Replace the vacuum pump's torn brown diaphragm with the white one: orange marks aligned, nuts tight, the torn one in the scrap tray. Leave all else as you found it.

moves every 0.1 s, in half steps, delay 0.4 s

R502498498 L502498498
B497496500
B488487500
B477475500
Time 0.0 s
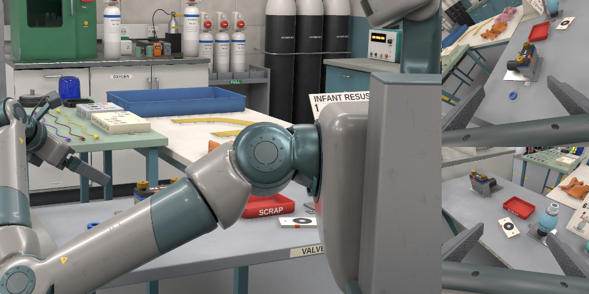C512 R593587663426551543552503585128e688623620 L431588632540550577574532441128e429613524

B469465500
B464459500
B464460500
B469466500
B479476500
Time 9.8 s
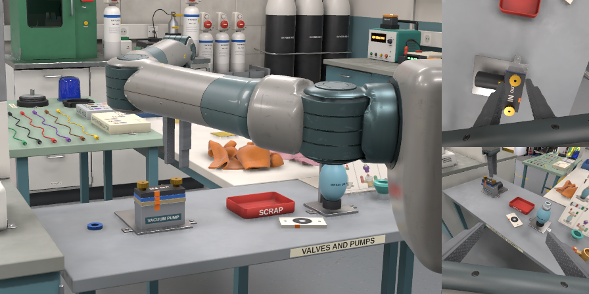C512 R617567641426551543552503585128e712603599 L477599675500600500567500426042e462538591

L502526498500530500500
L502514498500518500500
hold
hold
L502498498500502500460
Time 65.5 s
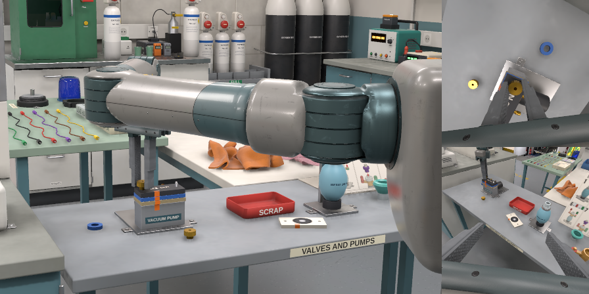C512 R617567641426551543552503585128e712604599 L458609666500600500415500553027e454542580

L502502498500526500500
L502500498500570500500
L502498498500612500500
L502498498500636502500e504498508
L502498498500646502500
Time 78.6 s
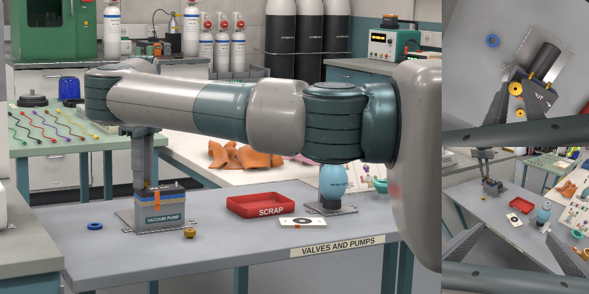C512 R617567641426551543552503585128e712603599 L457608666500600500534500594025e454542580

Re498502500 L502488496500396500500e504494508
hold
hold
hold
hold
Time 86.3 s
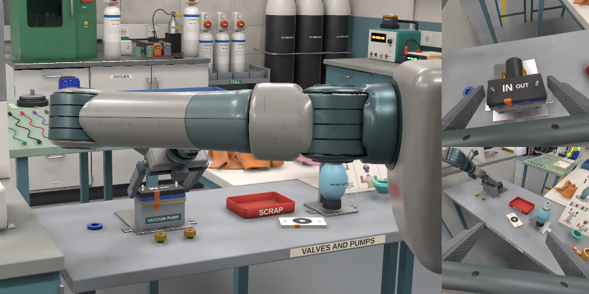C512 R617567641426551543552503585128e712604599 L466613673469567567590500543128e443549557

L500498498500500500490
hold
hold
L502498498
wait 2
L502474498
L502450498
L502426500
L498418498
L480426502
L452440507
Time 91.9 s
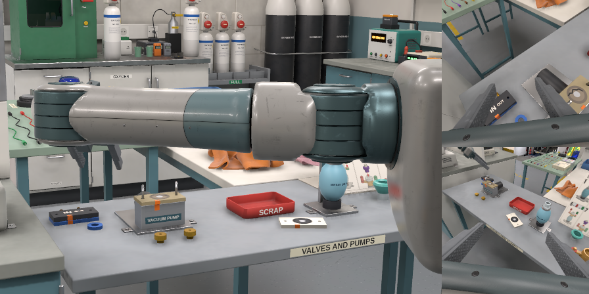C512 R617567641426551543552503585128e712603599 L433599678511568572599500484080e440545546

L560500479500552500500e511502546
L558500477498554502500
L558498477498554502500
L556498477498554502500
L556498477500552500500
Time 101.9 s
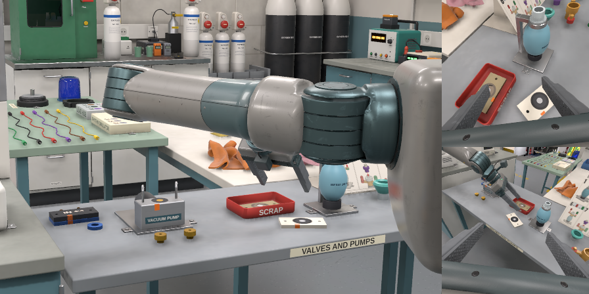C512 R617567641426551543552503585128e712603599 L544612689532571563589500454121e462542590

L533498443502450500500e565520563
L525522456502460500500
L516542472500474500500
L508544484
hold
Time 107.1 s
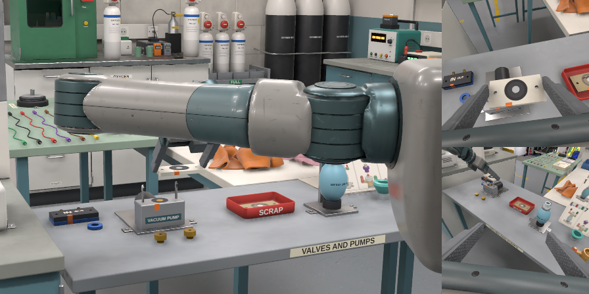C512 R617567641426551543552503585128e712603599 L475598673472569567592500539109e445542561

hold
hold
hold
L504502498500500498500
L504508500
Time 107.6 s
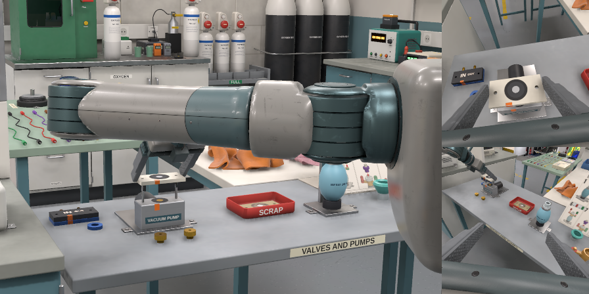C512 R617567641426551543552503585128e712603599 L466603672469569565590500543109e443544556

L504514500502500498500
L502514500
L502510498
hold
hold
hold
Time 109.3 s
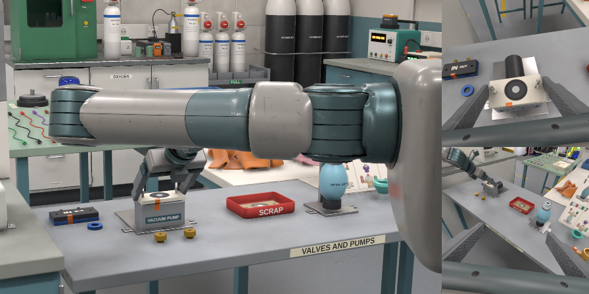C512 R617567641426551543552503585128e712603599 L466615673470569566590499543109e444547558

hold
L502460498
L500424498
L484392498
L462388499
L424418501
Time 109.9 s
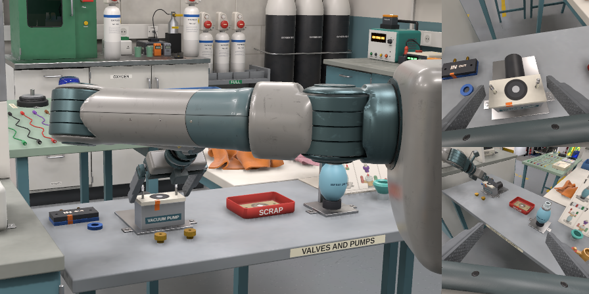C512 R617567641426551543552503585128e712603599 L466616673470569566590499543126e444547558

L388458504502498502500
L366496504
L356514504
L354526504502498502500
L358534502e494504484
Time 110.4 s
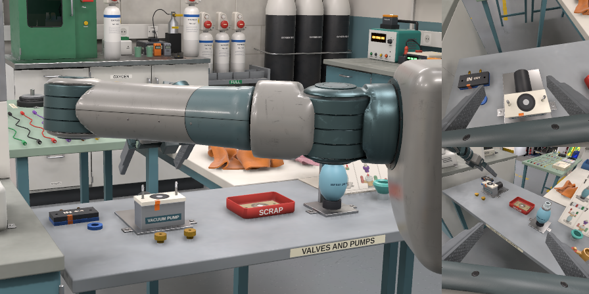C512 R618567641426551543552503585128e712603599 L459598673470569566591499543126e442543553

L370554502504498504500e498504496
L386572502
L418580501
L452576499
L480552498
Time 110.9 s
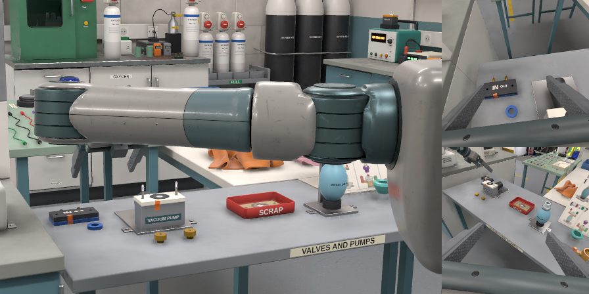C512 R617567641426551543552503585128e712603599 L430602674469568566590499543126e440544546

hold
L500506498
hold
hold
hold
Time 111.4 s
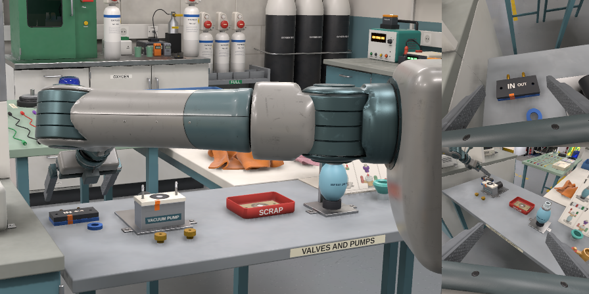C512 R617567641426551543552503585128e712603599 L416617674467567567590500544126e441546547

L498518510
L492538522
L489558532
L487564534
L489558530
L492548524
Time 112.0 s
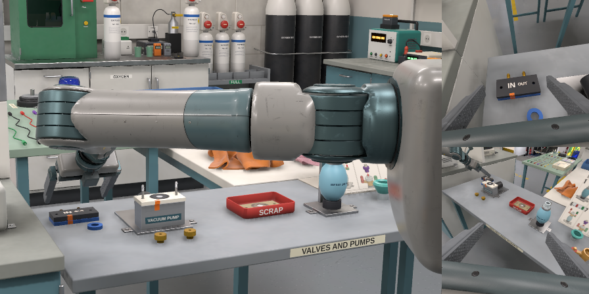C512 R617567641426551543552503585128e712603599 L416618675467567567590500544126e441547548

L494528514
hold
hold
L502498498500500500460
L502498498500500500460
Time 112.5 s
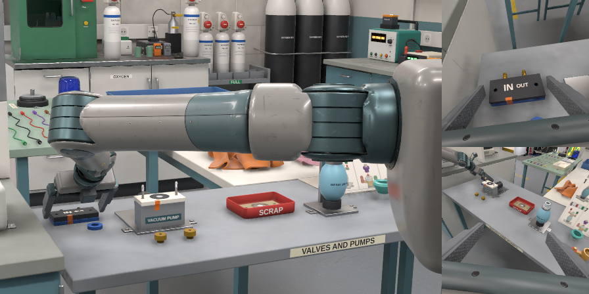C512 R617567641426551543552503585128e712603599 L413630681467567567590500544126e444551558

L502498498500500500460
L502498498500500500490
L502498498500500500490
L502498498500500500490
hold
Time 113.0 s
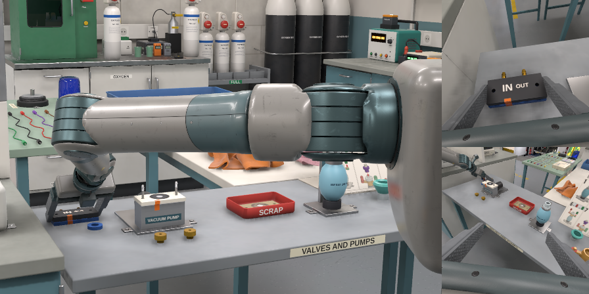C512 R617567641426551543552503585128e712603599 L413632682467567567590500544109e445552559

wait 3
L502466498
L502432498
L502394500
L506372498e490460476
L510364496e490460478
L524370494e492464478
L556400487e492476478
L590434480e494486480
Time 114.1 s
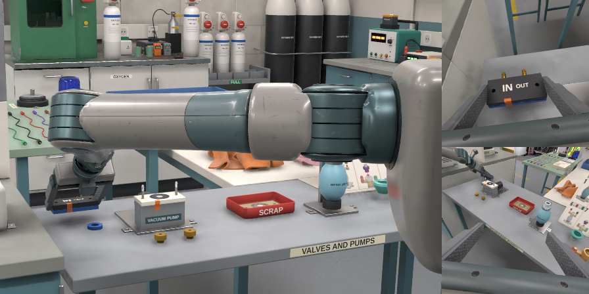C512 R617567641426551543552503585128e712603599 L413622682467567567590500544109e444550557

L618462476e496492484
L630476474500502500500
L636482474
L636484474
L636486472
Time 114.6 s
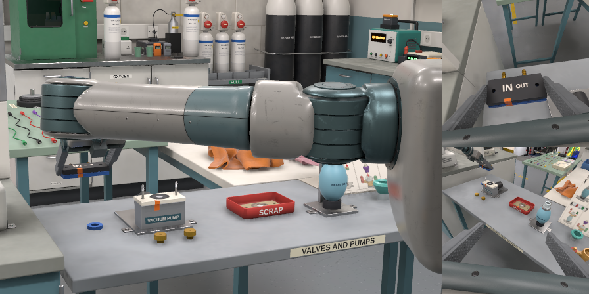C512 R617567641426551543552503585128e712603599 L422602680467567566590500544109e442543551

L634488474500502500500
L626494474
L612504478e509498534
L578522483500502500500
L544534489
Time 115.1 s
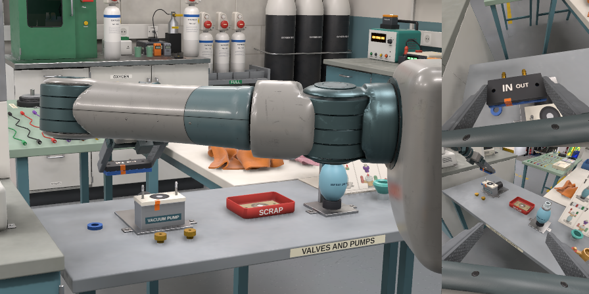C512 R617567641426551543552503585128e712603599 L446599676468567567590500544109e441543550

L518530496
hold
hold
hold
L502496496
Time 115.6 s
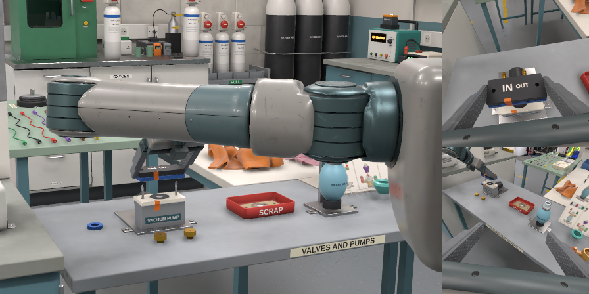C512 R618567641426551543552503585128e712603599 L466602672468567567591500542109e443543555

hold
L500500498502500500500
L502504498
L502510500
L502514500502500500500
L502512500
L502506498
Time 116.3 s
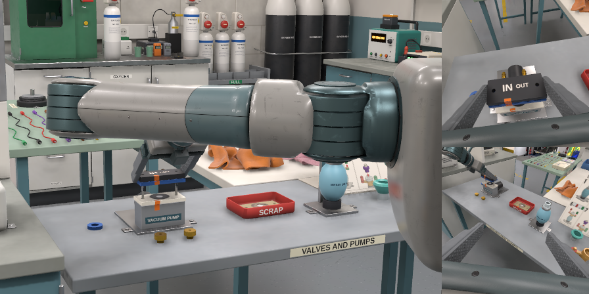C512 R617567641426551543552503585128e712603598 L466604672469567567591500542109e443544556

hold
hold
hold
L502514498
L502530498
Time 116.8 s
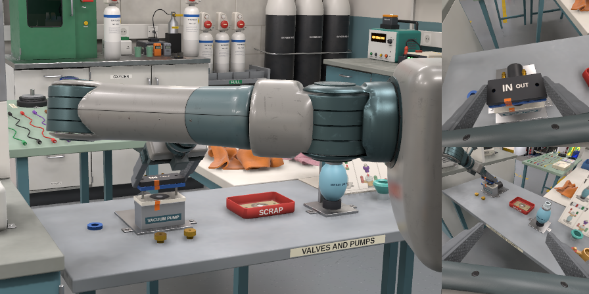C512 R617567641426551543552503585128e712603598 L466607673469566568591500542109e443545556

L502538498
L502532498
L502520498
L502508498500500500517
hold
L502500498
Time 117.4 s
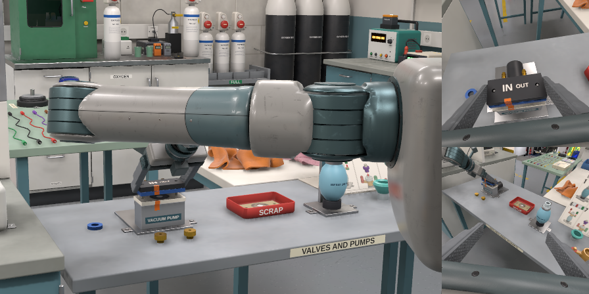C512 R617567641426551543552503585128e712603598 L466611673469566568591500542109e443546556

hold
hold
hold
L502462496
L502432492496500500500
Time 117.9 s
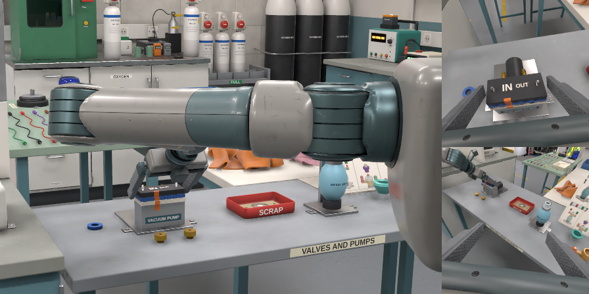C512 R617567641426551543552503585128e712603598 L466613673469566568591500542126e443547557

L504424478484500494500
L505446462470500487500
Re500500502 L507474448460500483500e500470500
L509498442456500479460
L511508438454500479460
L511512438454500479460
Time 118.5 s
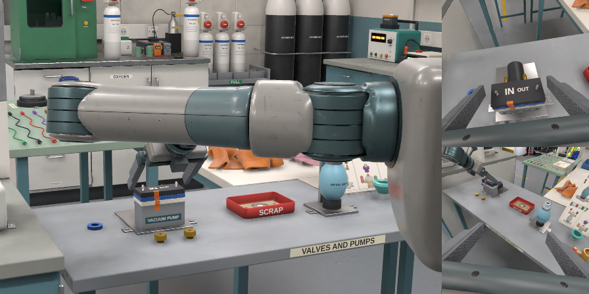C512 R617567641426551543552503585128e712603598 L466606672469568566591500542126e443545555

L511512436454500479465
L511512436454500479500
L511512436452500479500
L511514438452500479500
L511528440454500479500
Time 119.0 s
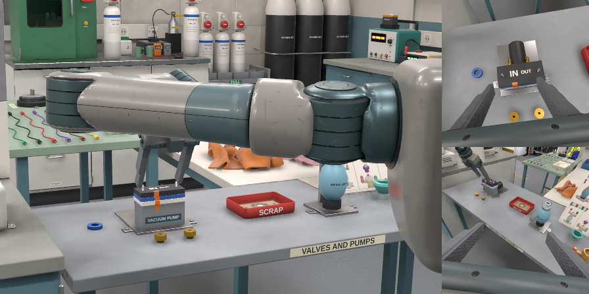C512 R617567641426551543552503585128e712603599 L467605661480588543591500542081e443540555

L509546444460500481500
L507562460472500486500
L504566478e508512518
L504550490
hold
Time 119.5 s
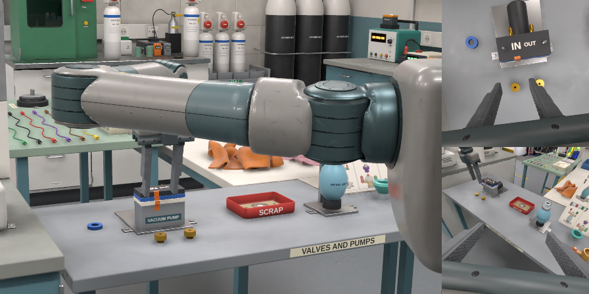C512 R617567641426551543552503585128e712603599 L469608648494599512591500542056e444539560

L502508498
hold
hold
L502518498500500500490
L502538498
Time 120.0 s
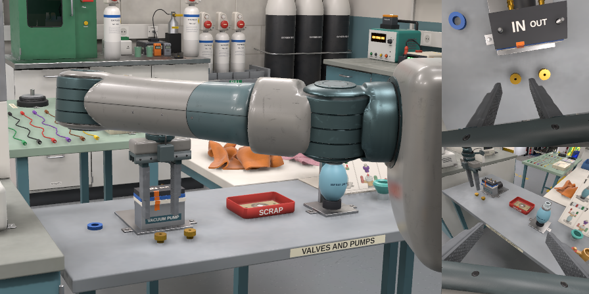C512 R617567641426551543552503585128e712603598 L470620644500600500591500542056e445541562

L502556500
L502562500
L502556500
L502544498
L502526498
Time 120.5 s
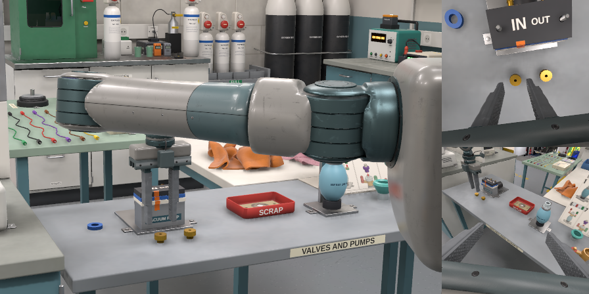C512 R617567641426551543552503585128e712603598 L470624644500600500591500542046e445542563

hold
hold
L500500498500500502460
L500498498500500502460
L502498498500500500460
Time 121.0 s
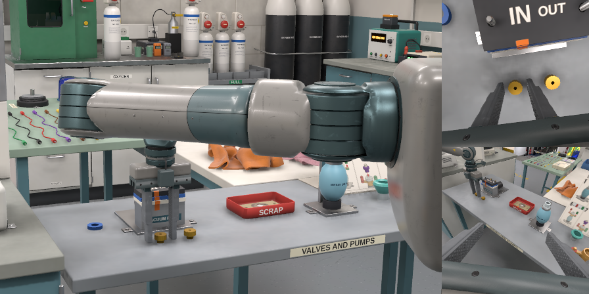C512 R617567641426551543552503585128e712603598 L470633644500600500591500542046e446545564

hold
hold
hold
L502462500500492500500
L502426500500484500500
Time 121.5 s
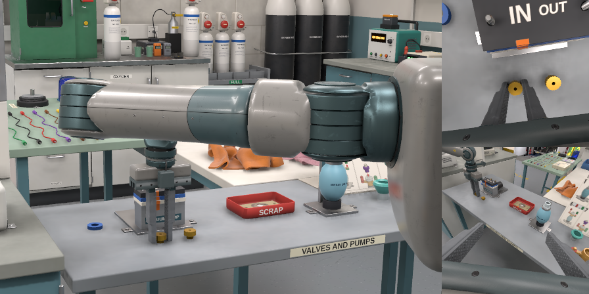C512 R617567641426551543552503585128e712603598 L470634644500600500591500542027e446546565

L502386500502476500500
Re500500502 L502366500500470500500e498460494
L496360508500466500500e502460504
L486366524500464500500e510458522
L469402559498464502500
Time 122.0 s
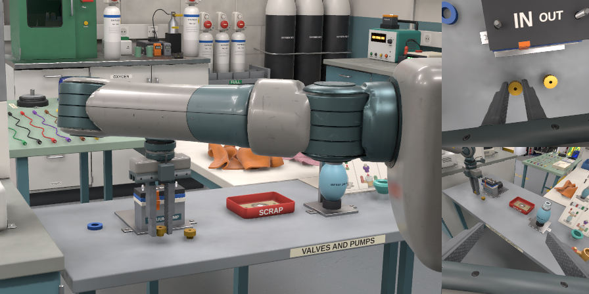C512 R617567641426551543552503585128e712603598 L470628644500600500588500547027e446545564

L451442589498464502500
L444476605500464502500
L444498603502466502500
L459514573502470502500
L477522540502476502500
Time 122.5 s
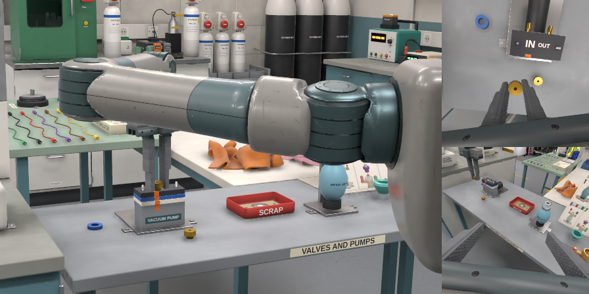C512 R618567641426551543552503585128e713603599 L467603649501600500575500566027e446537565

hold
L498510502
hold
hold
hold
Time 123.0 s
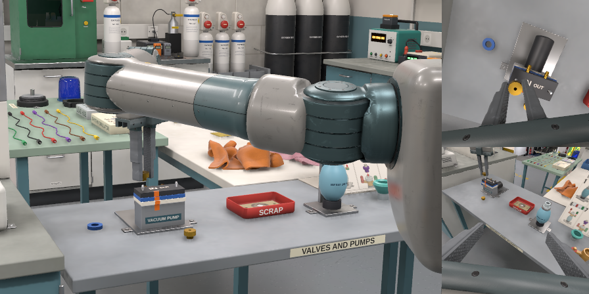C512 R617568641426551543552503585128e713603599 L458604665501600499560500580027e454536580

hold
L502504500
L502512502
L502520502
L502522500500506500500
L502516498500542500500
L502508498500582500500
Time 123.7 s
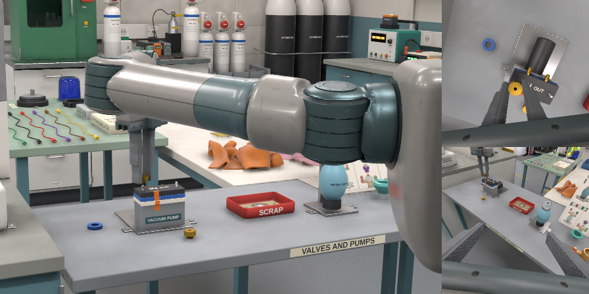C512 R617567641426551543552503585128e713603599 L457606666500600500558500582027e454537580

L502502498500616500500e504498504
L502502498500630500500
L502502498500636500500
L502502498500638500500
L502502498500638500500
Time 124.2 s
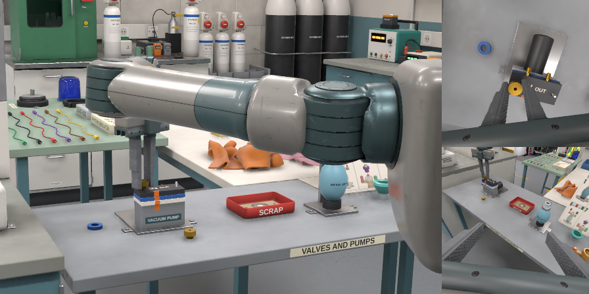C512 R618567641426551543552503585128e713603599 L458609666500600500571500570026e455538581

L502502498500638500500
L502502498500638500500
L502502498500640500500
L502502498500640500500e504498506
L502502498500638500500
